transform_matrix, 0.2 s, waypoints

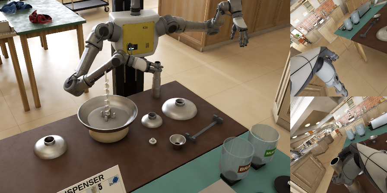R 405 22 209, -14 91 -39, 98 18 5, 56, tips 13 15 134, 25 86 135, 7 86 135, -10 43 72. L 386 576 292, 0 0 -100, -100 0 0, 104, tips 9 10 133, 25 -112 135, 7 -113 135, -11 -113 131. Base. Camera 1855 -612 1022, -78 30 -55, 35 94 2
right matrix: -0.119 0.982 -0.145 0.405 0.373 0.179 0.910 0.022 0.920 0.054 -0.388 0.209; gripper: 0.056; thumb: 0.013 0.015 0.134; index: 0.025 0.086 0.135; middle: 0.007 0.086 0.135; ring: -0.010 0.043 0.072
left matrix: 0.000 -1.000 -0.002 0.386 -1.000 0.000 -0.003 0.576 0.003 0.002 -1.000 0.292; gripper: 0.104; thumb: 0.009 0.010 0.133; index: 0.025 -0.112 0.135; middle: 0.007 -0.113 0.135; ring: -0.011 -0.113 0.131
base: 0.000 0.000 0.000

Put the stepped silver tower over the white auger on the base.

right matrix: -0.124 0.982 -0.143 0.412 0.379 0.180 0.908 -0.010 0.917 0.058 -0.395 0.199; gripper: 0.074; thumb: 0.011 0.004 0.134; index: 0.025 0.096 0.135; middle: 0.007 0.097 0.135; ring: -0.011 0.043 0.071
left matrix: 0.000 -1.000 -0.001 0.386 -1.000 0.000 -0.001 0.576 0.001 0.001 -1.000 0.292
base: 0.000 0.001 0.000
